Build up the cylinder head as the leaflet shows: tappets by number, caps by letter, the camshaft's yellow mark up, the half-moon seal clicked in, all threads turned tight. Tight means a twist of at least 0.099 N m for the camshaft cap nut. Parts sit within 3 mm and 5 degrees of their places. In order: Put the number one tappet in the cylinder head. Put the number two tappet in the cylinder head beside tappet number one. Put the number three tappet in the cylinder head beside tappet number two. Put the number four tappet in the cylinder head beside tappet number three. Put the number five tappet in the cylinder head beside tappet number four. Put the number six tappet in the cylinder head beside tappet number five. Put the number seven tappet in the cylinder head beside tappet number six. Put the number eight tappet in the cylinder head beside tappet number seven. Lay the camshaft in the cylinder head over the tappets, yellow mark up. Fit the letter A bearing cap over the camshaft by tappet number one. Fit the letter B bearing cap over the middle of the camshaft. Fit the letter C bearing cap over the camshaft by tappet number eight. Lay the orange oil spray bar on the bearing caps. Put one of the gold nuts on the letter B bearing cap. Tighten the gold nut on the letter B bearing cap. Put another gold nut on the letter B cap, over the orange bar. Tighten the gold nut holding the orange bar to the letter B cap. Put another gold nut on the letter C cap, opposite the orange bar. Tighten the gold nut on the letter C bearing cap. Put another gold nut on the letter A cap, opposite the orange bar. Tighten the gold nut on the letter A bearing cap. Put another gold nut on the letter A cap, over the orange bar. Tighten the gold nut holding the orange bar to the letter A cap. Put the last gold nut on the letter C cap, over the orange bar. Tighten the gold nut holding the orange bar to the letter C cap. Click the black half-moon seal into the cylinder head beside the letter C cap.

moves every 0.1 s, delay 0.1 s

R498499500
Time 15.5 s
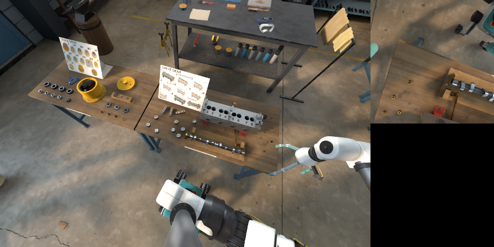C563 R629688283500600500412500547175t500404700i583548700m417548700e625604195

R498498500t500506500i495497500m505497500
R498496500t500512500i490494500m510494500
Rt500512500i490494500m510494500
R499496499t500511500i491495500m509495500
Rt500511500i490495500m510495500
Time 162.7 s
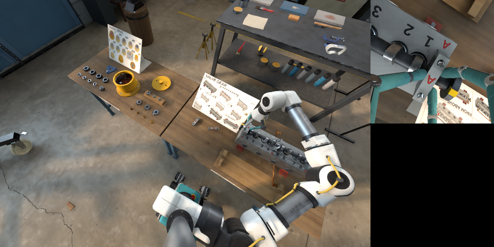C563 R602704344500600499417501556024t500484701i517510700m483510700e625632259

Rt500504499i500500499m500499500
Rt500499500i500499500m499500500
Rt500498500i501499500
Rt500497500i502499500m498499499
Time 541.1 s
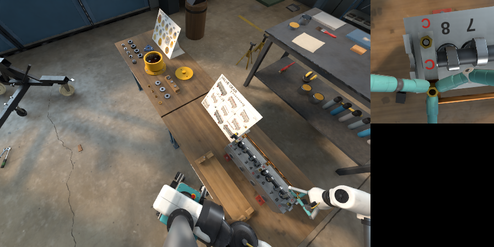C563 R644710244500600500510500600009t500490667i509506667m490506667e621649159

R498496500500492500500t500501500i499500500m501500500
R498496500500480500500t500499500i501500500m499501500
R498496500500464500500t500498500i502501500m499501500
R499497500500451500500t500498499i502501499m498501499
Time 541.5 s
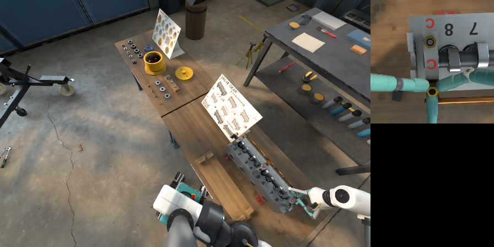C563 R644709244499600500497500600011t500488668i510507667m489506667e621649159

R499498499500443500500t500497499i503502499m498501499
R499499499500441499500t500497499i503502500m497502499e499502498
R498499499500440499500m499501500
R498498500500450499500t500498501i501500501m499501501
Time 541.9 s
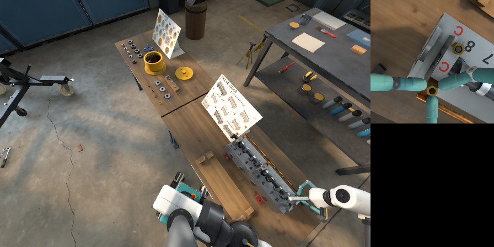C563 R644709244499600500440500580018t500485666i513509667m486508666e621649159

R498498500500468500500t500499501
hold
hold
hold
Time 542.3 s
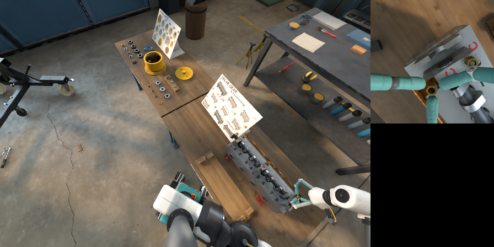C563 R644709244500600500415500553020t500484667i514508667m486508667e621649159

Ri501500500
Rt500503500i498498500m502499500
R499500499500502500500t500505500i496497500m504498500
R499501499500504500500t500505500m504498500
R499501500500511500500t500505500i496498500m504497500
R499500500500517500500t500499500i496498500m500499500
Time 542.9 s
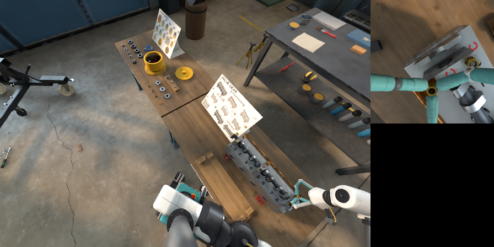C563 R644709244499600500416500554012t500488667i511506667m489507667e621649159

R498500500500522500500t500501500i499500500m501499500
R498500500500524500500t500509495i490495494m510494494
R499500500500525500500t500516490i483491488m517490488
R499499500500525500500t500515490i483490488m518490488
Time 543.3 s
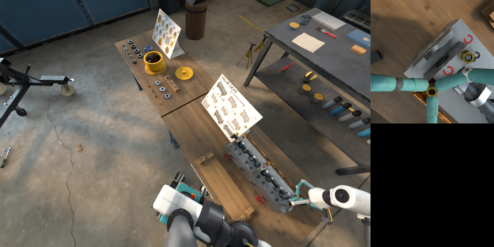C563 R644710244499600500429500571009t500489667i509505667m490506667e621649159

R498498500500525499500e500504500
R498498500500525499500
R498498500500525500500
R498498500500525500500
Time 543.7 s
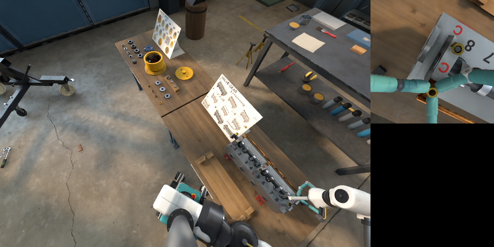C563 R644710244500600500452500588008t500491666i509506667m490505667e621650159

R499498500499524500500
R499498500499524500500
R499498500499524500500
R499498500500525500500
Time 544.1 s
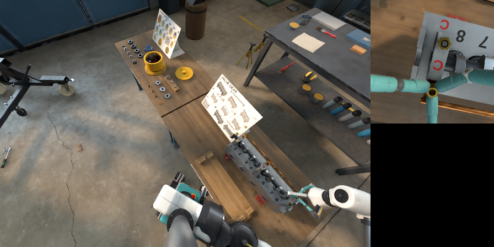C563 R644710244500600500478500597008t500491666i509506667m490505667e621650159

R499498500500525500500t500515490i481488486m520490486
R499498500500524500500t500517488i479486484m522489484
R499498500500517500500t500519487i477485482m525487482
Rt500517488i479486484m523488484
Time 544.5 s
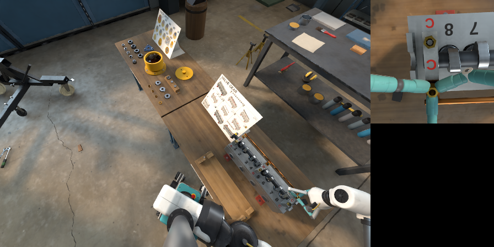C563 R644710244500600500505500600008t500491666i509506666m490505666e621649159

Ri478485483
R499498500499501500500t500518487i477485482m525488482
hold
hold
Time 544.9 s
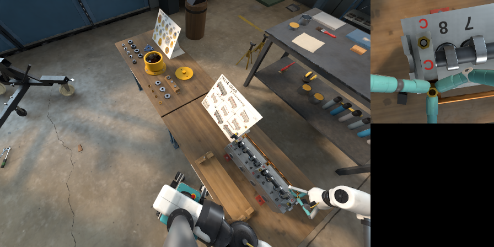C563 R644710244500600501514499599008t500491666i509506666m490505666e621649159

hold
R499496500500494500500t500510494i487492492m513493492
R499495500500487500500t500499500i499500500m501500500
R499495500500472500500i501500500m499500500
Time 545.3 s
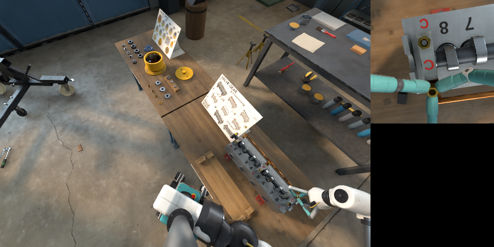C563 R644710244500600500511500599008t500491666i509506667m490505667e621649159

R499496500500459500500t500499500i501501500m499501500
R498497500500449500500t500499499i501501499m498501499e501503502
R498498500500445500500t500498499i502501499
R498498500500444500500t500497499i503501499m497502500
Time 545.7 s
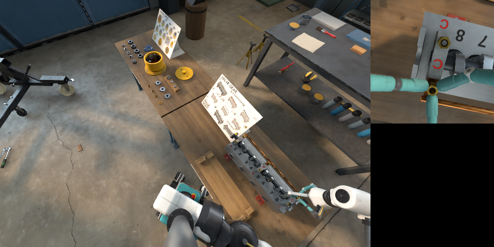C563 R644709244500600500467499594013t500488666i511507667m488506667e621649159

R498499499500447500500
R498499499500461500500
Rt500499501i501500501
Ri501500501
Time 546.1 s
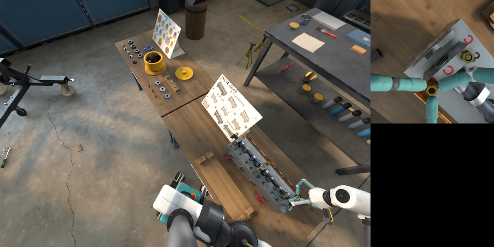C563 R644709244499600500423499564018t500485665i513508666m486508667e621649159

Rt500499502
Rt500499501
Rm500500501
Rt500505500i496498500m504498500
R498501500500502500500t500505500m504498500
R498501500500507500500t500505500i496498500m504498500
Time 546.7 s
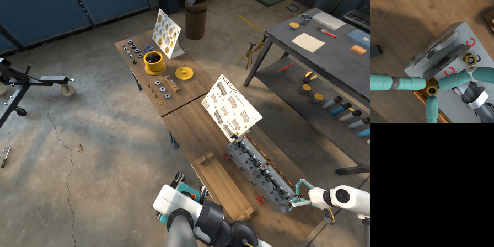C563 R644709244499600500421499561018t500485667i513508667m486508667e621649159

R498501500499514500500t500501500i496497500m504498500
R499500500499520500500t500499500i496497500m500500501
R499499500500524499500t500504498i496498498m504497498
R499499499500525499500t500513492i487493491m513492491
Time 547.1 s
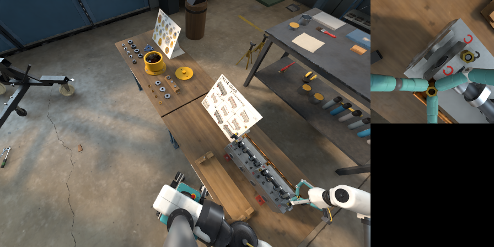C563 R644710244499600500429500570011t500488668i510505668m490506668e621649159

R499499499500525499500t500520486i479489483m522487483
R499499500500525500500t500516489i482489486m519489486
R498498500500525500500t500513492i484489488m518490488e500503500
R498498500500525500500i484489489
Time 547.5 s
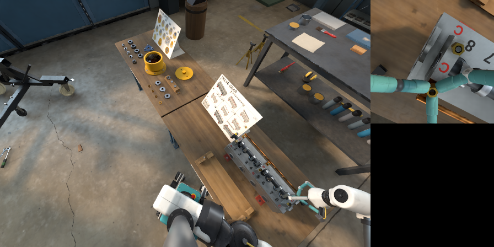C563 R644710244500600500451500587008t500491665i508506666m490505666e621649159

R498498500500524500500
R499498500500524500500
R499498500500524500500
R499498500499525500500
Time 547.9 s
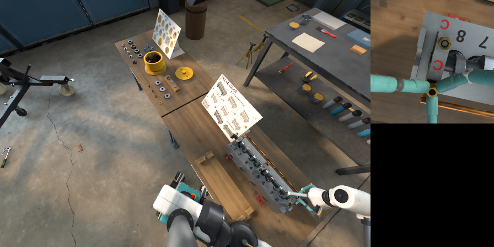C563 R644710244500600500477500597008t500490665i508506667m490505666e621649159

R499498500499525500500
R499498500499521500500
R499498500500513500500
Rt500514491i481487486m520489486
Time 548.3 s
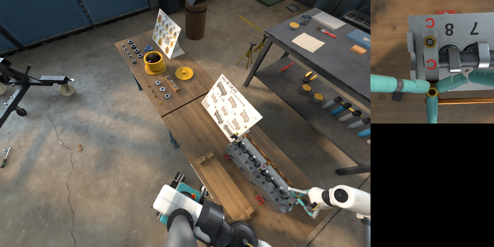C563 R644710244500600500504500600008t500490666i508506667m490505666e621649159

Rt500516490i479486484m522488484
Rt500518488i477485482m524487482
hold
Rt500514491i482488487m519490487
R498496499500495500500t500505497i493496496m507496496
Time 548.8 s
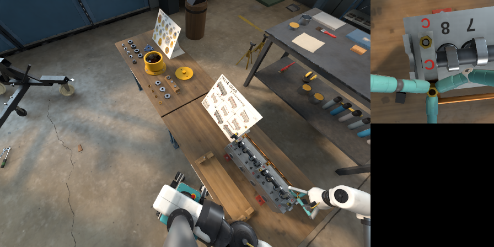C563 R644710244500600500509500600008t500491665i509506666m490505666e621649159

R499495499499487500500t500499500i500500501m500500501
R499495500500472500500t500499500i501500500m499500500
R499496500500458500500t500498500i502501500m498501500
R498498500500449500500t500498500i502501499m498501499e500504499
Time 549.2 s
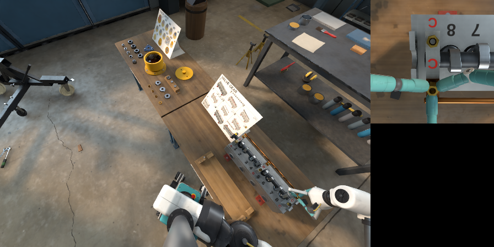C563 R644709244500600500497500600011t500489666i510507668m489506668e621649159

R498498499500445500500t500497499i503501499m497502499
R498499500500443500500
R498499500500446500500m499501500
R498499500500460500500t500499501i501500501
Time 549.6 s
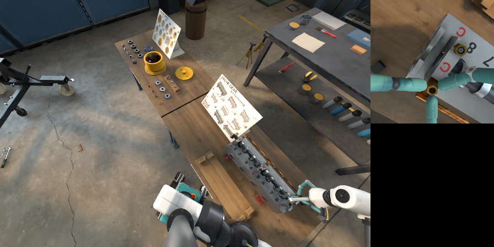C563 R644709244500600500436500577018t500485665i513508667m486507666e621650159

Rt500499502i501500501m500501501
Rt500499502
Rt500499501i501500500
hold
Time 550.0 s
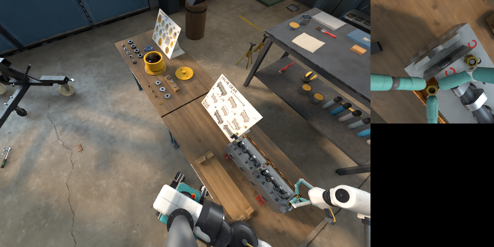C563 R644709244499600500418499557019t500484667i514508667m486508667e621649159

hold
R498499499500502500500t500505500i496498500m504497500
R498500499500504500500
R499501499500511500500t500505500i496498500m504497500
R499500500500517500500t500501500i496497500m504498500
R499499500500522500500t500499500i496497500m500501500
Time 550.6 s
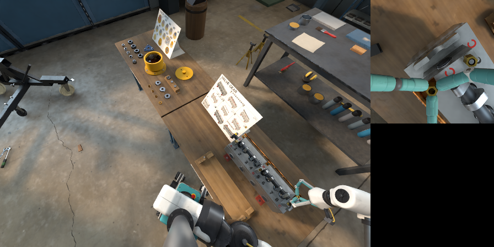C563 R644710244499600500420499560011t500488667i510506667m489506667e621649159

R498499500500524500500t500504498i496498498m504497498
R499499500500525499500t500512492i487494491m513492491
R499499500500525500500t500517489i482491487m518488487
R499499500500525500500t500515491
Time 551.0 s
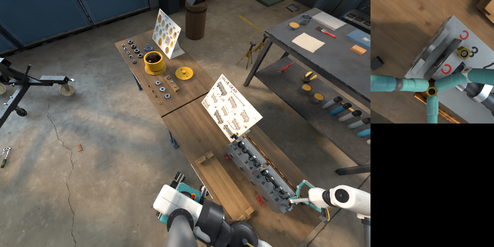C563 R644710244499600500438500578009t500489667i509505667m490506667e621649159

R498498500500525500500t500514491i482489487m519489487e500503500
R499498500499525500500t500513492i483489488m518490488
R499498500499524500500i484489488
R499498500500524500500
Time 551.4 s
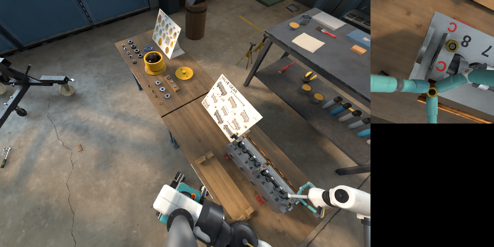C563 R644710244499600500459499591008t500490666i508506667m490505667e621649159

R499498500500525500500t500515491i481488486m520489487
R499498499500525500500t500517489i479487484m522488484
R499498499499524500500t500519487i477486481m524486482
R499498500499517500500
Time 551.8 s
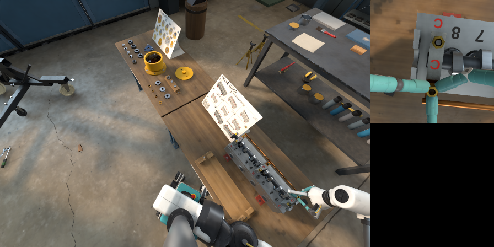C563 R644710244499600500486499599008t500490666i508506667m490505667e621649159

Rt500518488
Rt500517489i479486483m523487484
Rt500513492i482489487m519490488
Rt500515491i480487485m521489486
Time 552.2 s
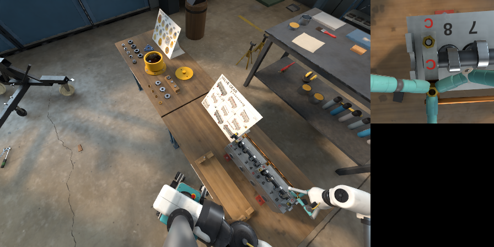C563 R644710244499600500504500600008t500491665i508506667m490505666e621649159

Rt500518489i478486482m524487483
R499497499500497500500t500509495i488492492m513493493
R499496499500492500500t500499500i499500500m501500500
R499495499500477500500i501500500m499500500
R498495500500456500500t500498500i501501500m499501500
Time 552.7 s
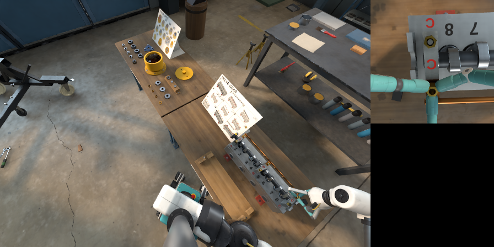C563 R644710244500600500499500600009t500489666i509506667m490505667e621649159

R498497500500438500500t500498499i501500499m498501499e500503499
R498498500500428500500t500498499i502501499m498501499
R498499500500425500500t500497499i503501499m497502499
R499499499500424500500m498501500
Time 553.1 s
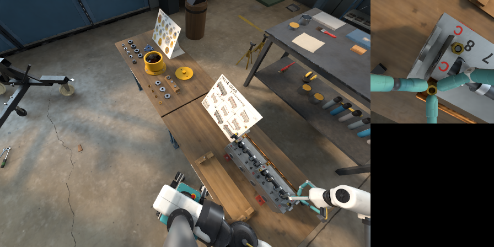C563 R644709244499600500438500579015t500487665i511508667m488507666e621649159

R498499499500424500500t500499501i502501500
R498498499501424500500t500499502m500501501e499501499
R498498500501424500500i501500501m500501501
R498498500501424500500
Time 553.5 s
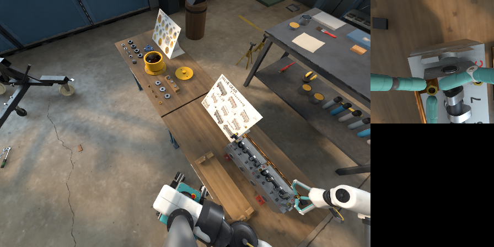C563 R644709244499600500400499505019t500484667i514509667m486508667e621649159

R499499500501423500500e499501498
R499499500500423500500
R499499499501424500500
R498498499501424499500e499503499
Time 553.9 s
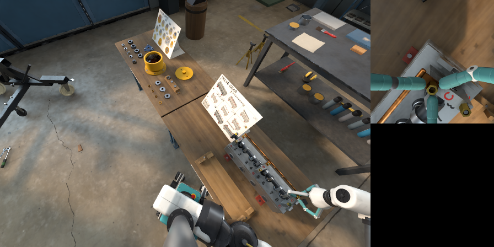C563 R644709244499600500423499436020t500484667i514508668m486508667e621649159

R498498499501424500500
R498498500501423499500
R499499500500424500500
R499499500500424500500
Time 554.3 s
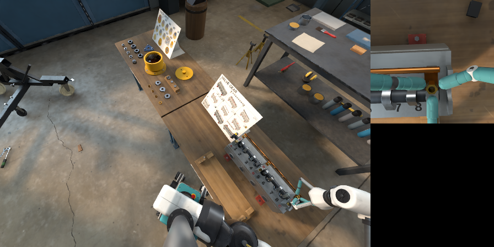C563 R644709244500600500509500400020t500484667i514508668m486508667e621650159

R498499500500424500500e500501500
R498498500501423500500
R498498500501423500500
R499498499501424500500
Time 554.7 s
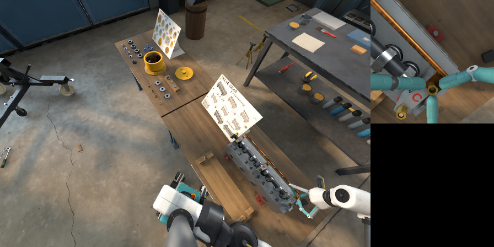C563 R644709244500600500581500442020t500484667i514508668m486508667e621650159

R498499499500424500500e500502500
R499499500500424500500
R498499500500436500500
R499499500500459500500
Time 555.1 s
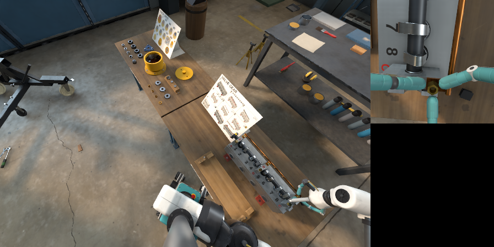C563 R644709244500600500597500523020t500484667i514508668m486508667e621650159

hold
hold
R498498500
hold
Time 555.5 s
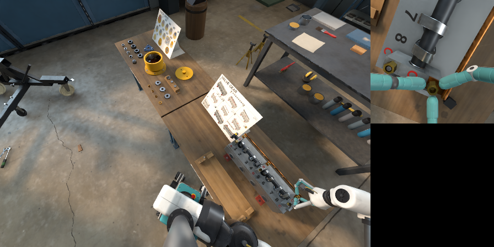C563 R644709244500600500589500546020t500484667i514508668m486508667e621650159

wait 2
R499500500500505500500t500505500i496497500m504497500
R499501500500514500500
R499501500500535500500i496497500m504497500
R498500499500555500500t500505500i495498500m504498500
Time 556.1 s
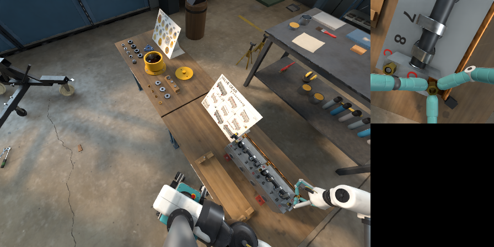C563 R644709244500600500591501542013t500488667i511506668m489506667e621650159

R498500499500570500500t500501500i499500500m501500500e499501499
R498500499500576500500t500503498i496498497m504498497
R499500500500578500500t500505496i492496494m507495495
R499499500500579500500t500507495i490495493m509494494
